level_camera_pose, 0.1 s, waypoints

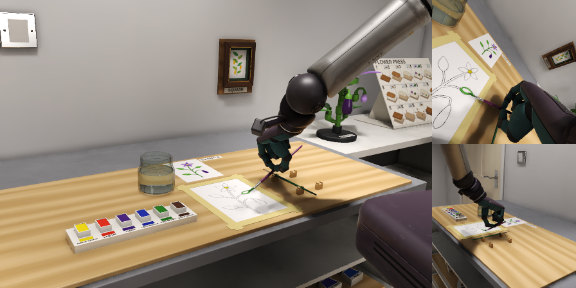R 153 313 855, 23 96 16, -52 -2 86, 0, tips 17 37 106, 19 53 109, 7 44 65, -10 42 58, -21 40 53. Base. Camera 359, 1 28 96, 100 -4 0
R538578464523596516448498586000t500500500i500500500m500500500r500500500l500500500 B500500500

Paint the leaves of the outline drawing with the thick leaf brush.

R538578465523596516449498586001t501502498i500497497m500500501l501500500 B499500500
